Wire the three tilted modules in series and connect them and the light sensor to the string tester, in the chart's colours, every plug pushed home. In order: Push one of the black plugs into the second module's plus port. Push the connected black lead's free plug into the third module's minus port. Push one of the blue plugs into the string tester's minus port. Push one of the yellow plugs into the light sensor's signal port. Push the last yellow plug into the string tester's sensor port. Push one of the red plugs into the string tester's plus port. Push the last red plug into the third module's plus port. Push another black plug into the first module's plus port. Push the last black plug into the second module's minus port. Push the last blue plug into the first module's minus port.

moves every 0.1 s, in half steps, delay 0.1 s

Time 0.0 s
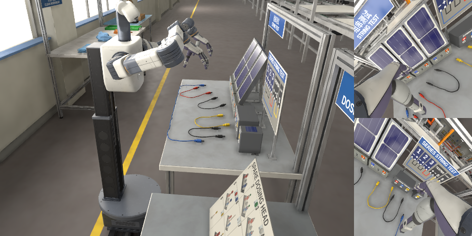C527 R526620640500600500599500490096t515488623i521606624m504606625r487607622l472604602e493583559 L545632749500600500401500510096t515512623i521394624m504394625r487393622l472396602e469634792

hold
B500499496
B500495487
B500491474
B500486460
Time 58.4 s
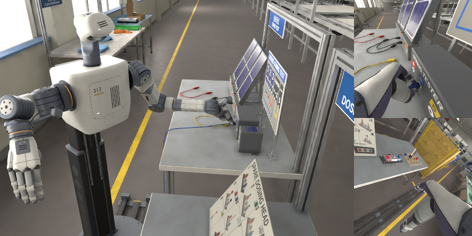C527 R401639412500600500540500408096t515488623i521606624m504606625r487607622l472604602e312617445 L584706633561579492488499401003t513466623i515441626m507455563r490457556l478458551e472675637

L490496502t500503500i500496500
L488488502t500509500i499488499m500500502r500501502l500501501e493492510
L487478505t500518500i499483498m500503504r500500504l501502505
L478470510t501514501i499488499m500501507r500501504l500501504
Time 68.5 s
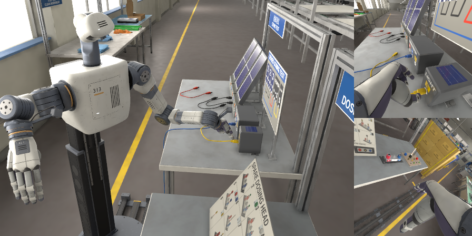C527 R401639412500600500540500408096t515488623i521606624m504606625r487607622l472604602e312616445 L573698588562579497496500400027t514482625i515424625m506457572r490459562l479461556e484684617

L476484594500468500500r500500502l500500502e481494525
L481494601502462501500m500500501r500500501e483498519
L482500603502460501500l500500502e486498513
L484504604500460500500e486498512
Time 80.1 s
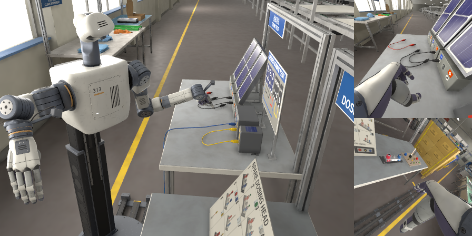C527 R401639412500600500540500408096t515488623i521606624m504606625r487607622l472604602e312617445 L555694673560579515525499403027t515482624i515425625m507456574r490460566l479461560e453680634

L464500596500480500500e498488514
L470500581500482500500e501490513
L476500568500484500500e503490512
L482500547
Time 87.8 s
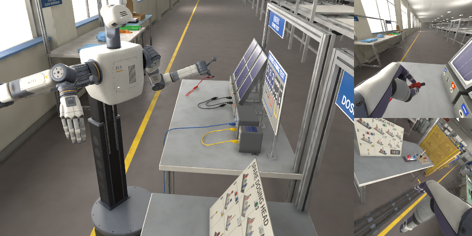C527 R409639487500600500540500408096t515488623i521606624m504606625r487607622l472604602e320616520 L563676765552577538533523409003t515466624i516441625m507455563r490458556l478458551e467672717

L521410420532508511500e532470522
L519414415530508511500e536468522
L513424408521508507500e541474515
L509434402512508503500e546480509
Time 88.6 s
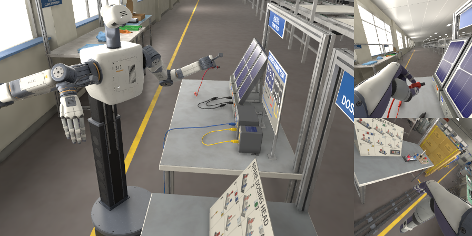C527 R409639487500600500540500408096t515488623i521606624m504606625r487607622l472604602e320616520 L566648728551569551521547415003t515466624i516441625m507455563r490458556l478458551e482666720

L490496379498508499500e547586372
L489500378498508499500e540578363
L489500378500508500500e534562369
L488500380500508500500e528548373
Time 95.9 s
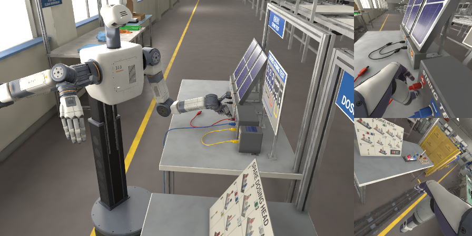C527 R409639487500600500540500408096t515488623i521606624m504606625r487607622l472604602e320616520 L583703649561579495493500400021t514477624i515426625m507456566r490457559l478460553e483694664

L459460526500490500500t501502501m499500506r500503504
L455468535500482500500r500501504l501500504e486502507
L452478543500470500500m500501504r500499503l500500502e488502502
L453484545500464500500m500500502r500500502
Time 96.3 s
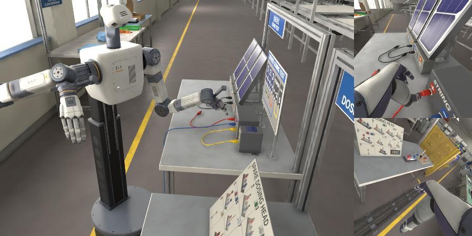C527 R409639487500600500540500408096t515488623i521606624m504606625r487607622l472604602e320616520 L575696655562579500501500400027t515482625i515424625m506456573r490460564l479461558e480695665

L452490547502460501500r500500502l500500501
L453494550502460501500
L455498550500460500500
L457500551500460500500
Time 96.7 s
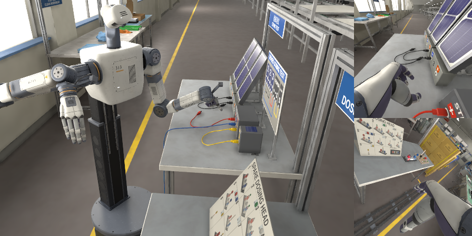C527 R409639487500600500540500408096t515488623i521606624m504606625r487607622l472604602e320616520 L565694665560579516527500404027t515482625i515424625m506456574r490460566l478461560e478696663

L457500551500460500500e485504463
L457500551500460500500e481504447
L455500550499460502500e484504439
L457500551502460501500e490500446
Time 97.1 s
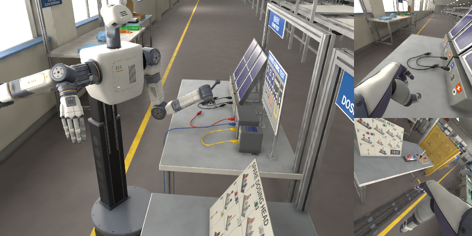C527 R409638487500600500540500408096t515488623i521606624m504606625r487607622l472604602e320616520 L557694676553579531551499414027t515482625i515424625m506456574r490460566l478461560e475697657

L457500551502460501500e497498451
L459502552502460501500e502496455
L457502551500460500500e506494459
L459500552500460500500e512494466
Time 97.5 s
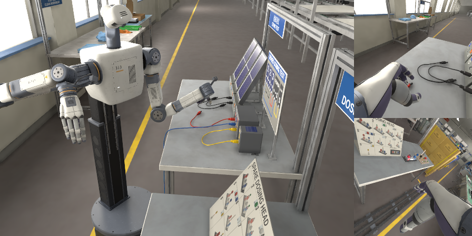C527 R409639487500600500540500408096t515488623i521606624m504606625r487607622l472604602e320616520 L548694687542579544573500431027t515482625i515424625m506456574r490460566l478461560e473696647

L460500548500464500500e513494475
L463500547502470501500e511496485
L469500537502482501500
L478500526
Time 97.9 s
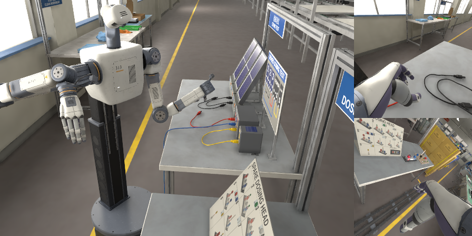C527 R409639487500600500540500408096t515488623i521606624m504606625r487607622l472604602e320616520 L540694697531579553586500449027t515482625i515424625m506456574r490460566l478461560e475695642

L487500514500498500500
hold
hold
hold
hold
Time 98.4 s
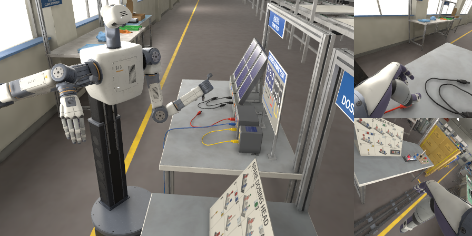C527 R409639487500600500540500408096t515488623i521606624m504606625r487607622l472604602e320616520 L537694699530579553587500451027t515482625i515424625m506456574r490460566l478461560e474695643

B500499500
B505492500
B515480500
B523468500
L501496487 B526462500
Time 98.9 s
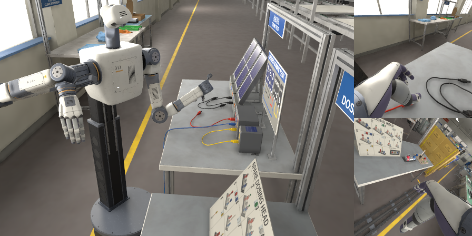C527 R409638484500600499540499408096t515488623i521606624m504606625r487607622l472604602e320616515 L537695696531579553587499451027t515482625i515424625m506456574r490460566l478461560e474695639

B523467500
B516479500
hold
hold
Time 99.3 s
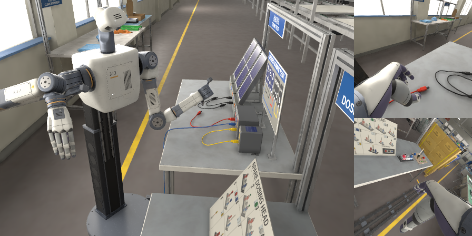C527 R406640464500600501540501408096t515488623i521606624m504606625r487607622l472604602e318616499 L535693676531578554587500451027t515482625i515424625m506456574r490460566l478461560e472695622

hold
hold
hold
hold
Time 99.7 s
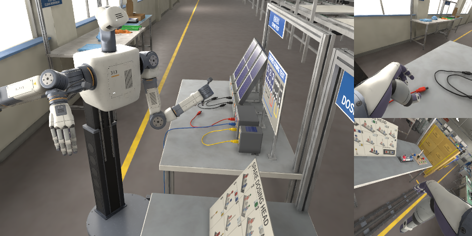C527 R407638467500600500540500408096t515488623i521606624m504606625r487607622l472604602e318616499 L535695679530579553587500451027t515482625i515424625m506456574r490460566l478461560e472695622

hold
hold
hold
hold
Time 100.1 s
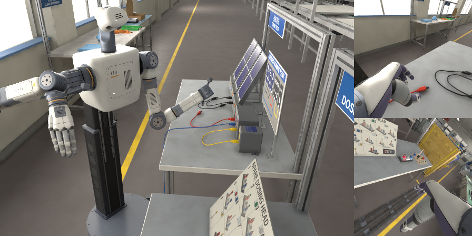C527 R407638467500600500540500408096t515488623i521606624m504606625r487607622l472604602e318616499 L535694679530579553587500451027t515482625i515424625m506456574r490460566l478461560e472695622

hold
L501510503
L501524507e489504515
L503542514500502500500e480508531
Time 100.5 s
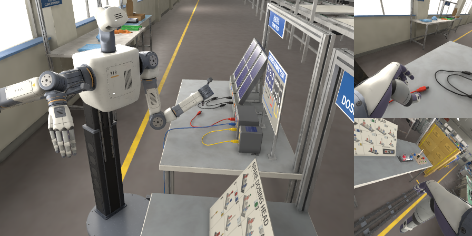C527 R407639466500600500540500408096t515488623i521606624m504606625r487607622l472604602e318616499 L535695678531579554587500451027t515482625i515424625m506456574r490460566l478461560e472695622

L504548517e475508539
L503544514500502500500e479506535
L502532510500502500500e485504526
L502518505e491502516
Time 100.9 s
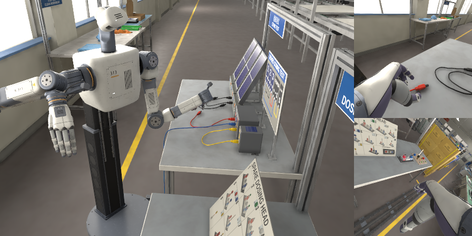C527 R407638466500600500540500408096t515488623i521606624m504606625r487607622l472604602e318616499 L536703681531579553586500450027t515482625i515424625m506456574r490460566l478461560e468697629

hold
hold
hold
L501506513t500495500i500505500
L503514525
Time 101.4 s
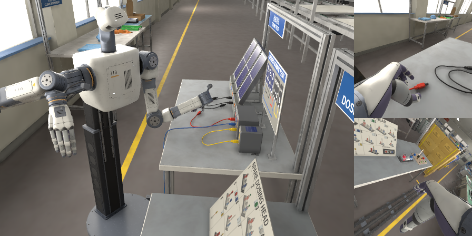C527 R407639466500600500540500408096t515488623i521606624m504606625r487607622l472604602e318616499 L536705682531579553586500449027t515482625i515424625m506456574r490460566l478461560e467697631

L505524535t500495500e504500502
L503530534t500495500i500504500
L503534525t500495500i500504500
L502532516t500495500i500504500
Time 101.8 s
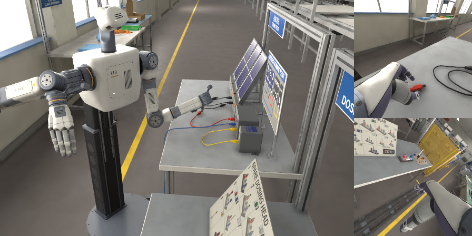C527 R407639466500600500540500408096t515488623i521606624m504606625r487607622l472604602e318616499 L537709688531579553586500449019t515476625i515429625m506456574r490460566l478461560e468697631

L501526507t500495500i500505500
L499520502500498500500t500495500i500505500
L500512500t500495500i500505500
Lt500495500i500505500
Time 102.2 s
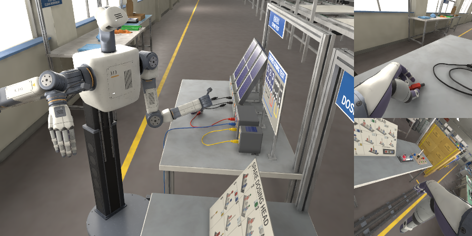C527 R407639466500600500540500408096t515488623i521606624m504606625r487607622l472604602e318616499 L537715690531579553586500450010t515470625i515434625m506456574r490460566l478461560e467697632

Lt500495500i500505500
Lt500495500i501505500
Lt500494498i501506498
Lt502482493i503517493m500500497r500500498l501500498
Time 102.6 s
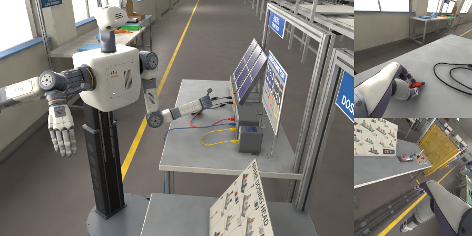C527 R407639466500600500540500408096t515488623i521606624m504606625r487607622l472604602e318616499 L537715690531579553587500450004t515466625i515438626m506456574r490460566l478461560e467697631

Lt503472487i505527487r500500497
Lt503470486i505528487m500500497l501500497
Lt504470486m500500497r500500497
L498494499i506528487m500500497r500500497l501500497
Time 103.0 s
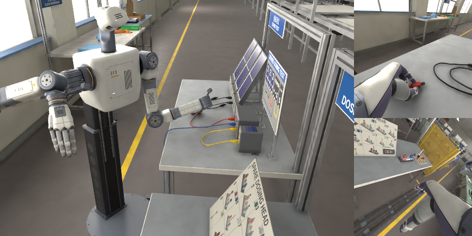C527 R407639466500600500540500408096t515488623i521606624m504606625r487607622l472604602e318616499 L537715690531579553587500450002t515464624i516439625m506456572r490460563l479461558e467697631

L499482497m500500497
L498466495m500500497r500500497l500500498
L500454494500502500500m500500497l500500498
L502444494500510500500e507500494
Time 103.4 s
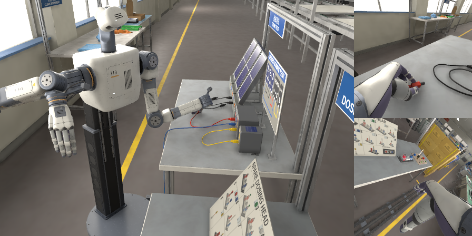C527 R407639466500600500540500408096t515488623i521606624m504606625r487607622l472604602e318616499 L537712689531579553587500450001t515464624i515439625m506456568r490460560l479461555e468697631

L507442494500520500500m500500497r500499497l500499498
L514446493500530500500
L524450495500538500500
L534458497500542500500m500499498r499499499l500499499
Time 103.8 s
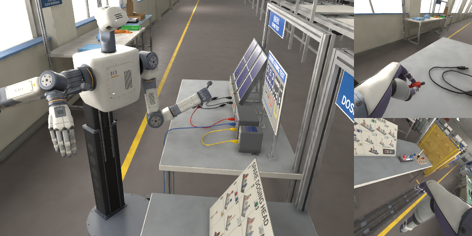C527 R407639466500600500540500408096t515488623i521606624m504606625r487607622l472604602e318617499 L539701688537579549580500440001t515464624i515439625m506456565r490459557l479460552e468697631

L544468499500544500500
L551480498502544501500e496500535
L555492499502542501500t504471487r500498499l500499499e496498540
L556500500500542500500
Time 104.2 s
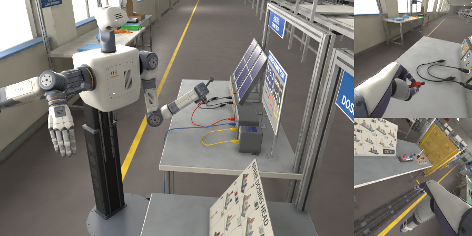C527 R407639466500600500540500408096t515488623i521606624m504606625r487607622l472604602e318616499 L547695687549579537559500420002t515464624i515439625m506455563r490458557l478459552e467697637

L556504500498542499500
L556506500498544499500
L556508502501544498500e491494568
L556512502501544498500e487486599
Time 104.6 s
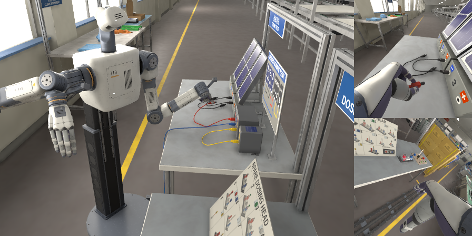C527 R407639466500600500540500408096t515488623i521606624m504606625r487607622l472604602e318616499 L559695686557579521534500406002t515464624i515439625m506455563r490457556l478458551e466697644

L554516501500542500500e487478607
L554522501498540499500e494476582
L552526500498536499500e499482554
L552528496500528500500
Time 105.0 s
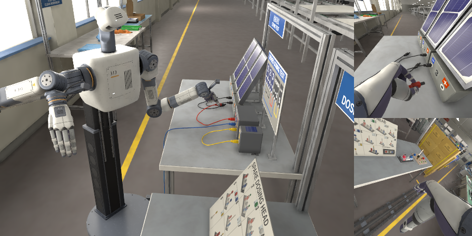C527 R407638466500600500540500408096t515488623i521606624m504606625r487607622l472604602e318616499 L570698685561579504506500400002t515464624i515439625m506455563r490457556l478458551e465693662

L550526495
L545522495
L536516496
L525508497
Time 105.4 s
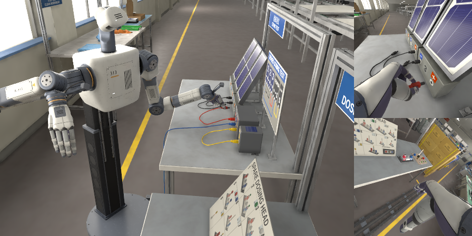C527 R407639466500600500540500408096t515488623i521606624m504606625r487607622l472604602e318616499 L580703684561579496494500400002t515464624i515439625m506455563r490457556l478458551e469692665

R500500500
hold
hold
hold
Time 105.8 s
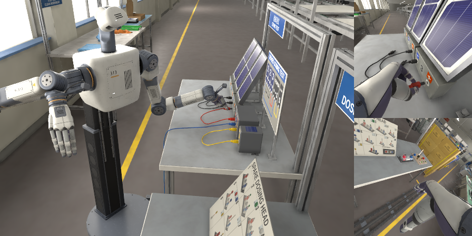C527 R407639466500600500540500408096t515488623i521606624m504606625r487607622l472604602e318616499 L583704684561579497494500400002t515464624i515439625m506455563r490457556l478458551e472692664

hold
hold
L497502501
hold
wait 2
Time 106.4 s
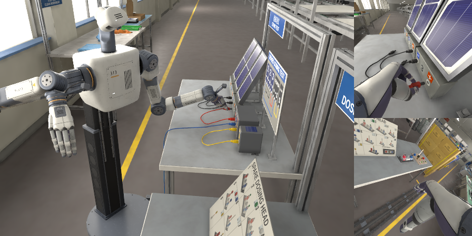C527 R407639466500600500540500408096t515488623i521606624m504606625r487607622l472604602e318616499 L582705684561579497494500400002t515464624i515439625m506455563r490457556l478458551e471692664

L512500498500506500500
L520500500500510500500
L521502502
L514506504
L507510503
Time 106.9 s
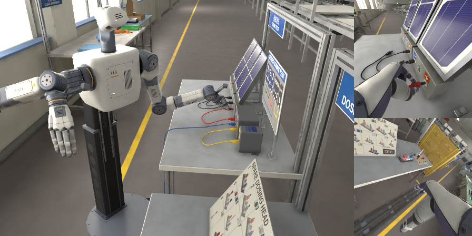C527 R407639466500600500540500408096t515488623i521606624m504606625r487607622l472604602e318616499 L585705684561579494490500401002t515464624i515439625m506455563r490457556l478458551e473691665

L506508502
L507502499
L510498498
Le506496507
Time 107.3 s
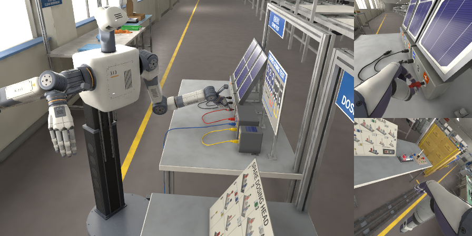C527 R407639466500600500540500408096t515488623i521606624m504606625r487607622l472604602e318616499 L586706684561579494490500401002t515464624i515439625m506455563r490457556l478458551e474691665

L503498499
hold
hold
hold
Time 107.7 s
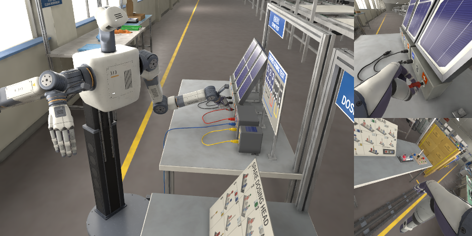C527 R407639466500600500540500408096t515488623i521606624m504606625r487607622l472604602e318616499 L587706684561579494490500401002t515464624i515439625m506455563r490457556l478458551e475691666

L506500496t505470486i506529486
L512502492
L518502488
L520502489
L521502485
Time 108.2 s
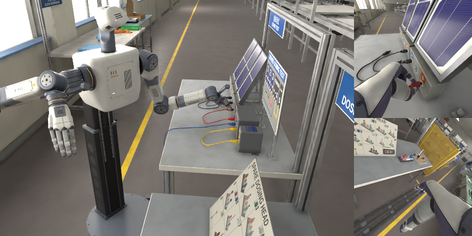C527 R407639466500600500540500408096t515488623i521606624m504606625r487607622l472604602e318616499 L588706683561579494490500400002t515463624i515439625m506455563r490457556l478458551e476691665

L524504484
L525504482
L523504481498504499500t506474487i506532485
L523504481t505473487
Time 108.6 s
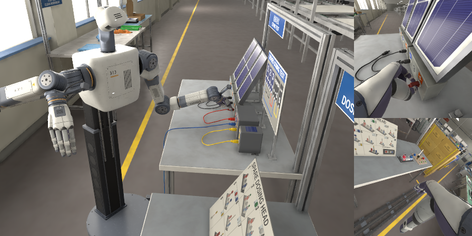C527 R406638467500600500540500408096t515488623i521606624m504606625r487607622l472604602e318616499 L590706683561579495491501400000t513461623i515436625m506455563r490457556l478458551e478691664

hold
hold
hold
hold
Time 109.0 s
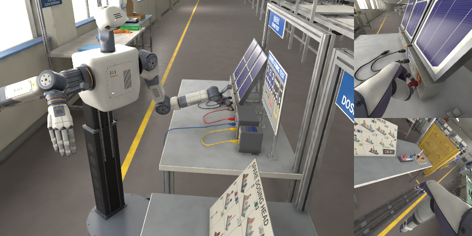C527 R406638467500600500540500408096t515488623i521606624m504606625r487607622l472604602e318616499 L591706682561579495491500400000t511458622i515434626m506455563r490457556l478458551e479690663

L509504493
L500502500
L497500503
L494500504
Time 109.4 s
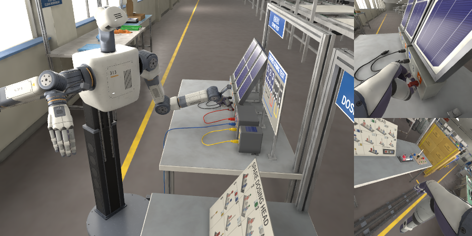C527 R407639466500600500540500408096t515488623i521606624m504606625r487607622l472604602e318616499 L590706682561579494490500401000t512459622i516435626m506455563r490457556l478458551e478691664

L494498504
hold
hold
hold
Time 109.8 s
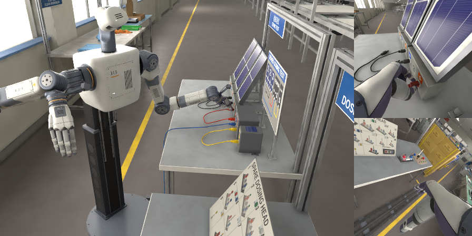C527 R407639466500600500540500408096t515488623i521606624m504606625r487607622l472604602e318616499 L590706683561579493489500401000t513460623i516436626m506455563r490457556l478458551e477691664

L495498502t502486494i502517494
L493498501t500499500i500500501
Lt500502500i500498500
L490496502t500504500i500496500
L488490503t500514500i500491499m500501503r500501502l500501501
L486482503t501521500i499487499m500501507r500504504l501503503e493498512
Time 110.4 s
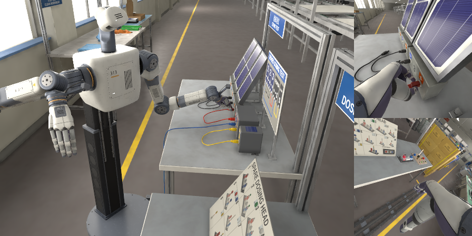C527 R407639466500600500540500408096t515488623i521606624m504606625r487607622l472604602e318616499 L589705683561579493489500401005t513463623i516433626m506455563r490457556l478458551e476691665

L484476502t501517501i499493500m500502507r500501505l500501504
L480472502t501508501i499498500m500501507r500501503l501501503
L474474504500498500500i500502500m500500505r500499505l501501506
L471476507500494500500
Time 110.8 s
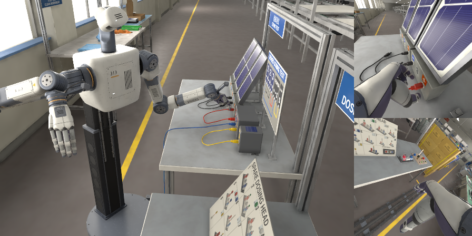C527 R407639466500600500540500408096t515488623i521606624m504606625r487607622l472604602e318616499 L586701684561579493489500401027t514482624i515423626m506457570r490459560l478460554e474691667

L469480506500484500500t501500500
L467484506500472500500m500500501r500500502
L468488504500464500500e511508468
L468490504500460500500r500501501e516508468
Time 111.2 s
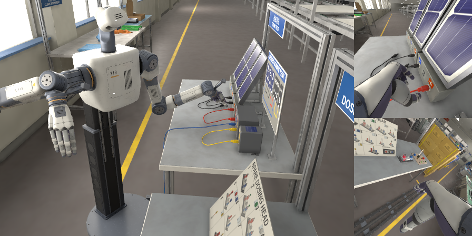C527 R407639466500600500540500408096t515488623i521606624m504606625r487607622l472604602e318616499 L580697685562579499499500400027t515482625i515424625m506456574r490459565l479461559e473692664

L467490506500458500500r500501501e520506467
L467492506500458500500
L467494506500458500500
L467496506502458501500
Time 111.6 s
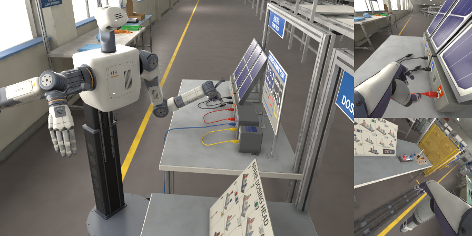C527 R407639466500600500540500408096t515488623i521606624m504606625r487607622l472604602e318616499 L573695687560579516526500404027t515482624i515424625m506457574r490460566l479461559e476693658

L466496508502458501500
L468498508500460500500e524504447
L466500508499464502500e522502448
L466500508499468502500
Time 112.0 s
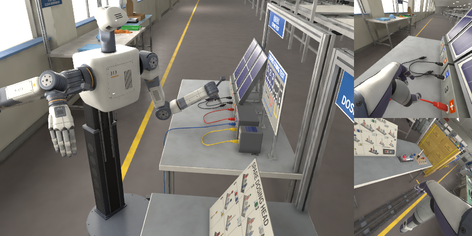C527 R407639466500600500540500408096t515488623i521606624m504606625r487607622l472604602e318616499 L566694689553578532552500415027t515482624i515424625m506457574r490460566l479461559e480694650

L468500508500478500500
L475500509
L484500506
hold
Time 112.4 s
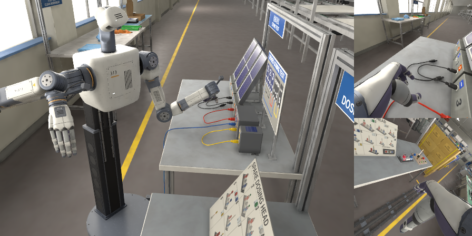C527 R407639466500600500540500408096t515488623i521606624m504606625r487607622l472604602e318616499 L560694691547579540565500424027t515482624i515424625m506457574r490460566l479461559e480694645

hold
hold
L500500500 B497503500
B492511500
